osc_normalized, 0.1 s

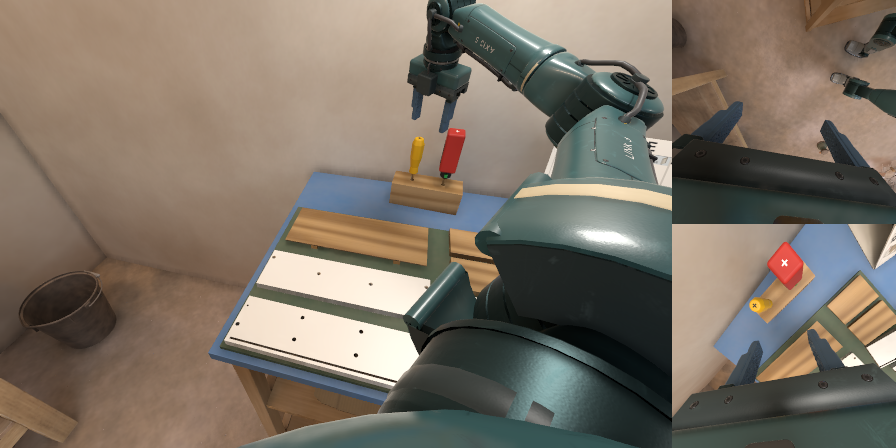R 389 -677 1078, 7 -18 -98, -99 8 -8, 64. L 546 171 966, 0 0 -100, -100 -7 0, 110. Base. Head -46 41. Camera 87 -61 1348, 52 -54 -66, -72 -69 0

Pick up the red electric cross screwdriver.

[-0.053, -0.157, -0.008, -0.017, 0.025, 0.184, -0.16, 0.000, 0.000, 0.000, 0.000, 0.000, 0.000, -0.99, 0.000, 0.000, 0.000, 0.000, 0.000]
